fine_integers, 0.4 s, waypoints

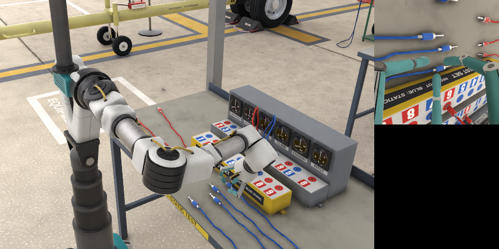R 398 -407 90, 10 59 -80, 42 71 57, 27, tips 0 -20 200, 17 10 200, -17 10 199. Base. Camera -408 -1311 1020, 49 72 -49, 83 -56 1
39795,-40732,9040,-6850,-28660,-9680,2743,0,-2026,19978,1703,1023,19969,-1741,1029,19928,0,0,0

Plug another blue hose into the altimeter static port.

37736,-42721,5040,-12480,-21892,-10188,2736,0,-2023,19987,1757,1065,19977,-1748,1042,19943,7,36,1
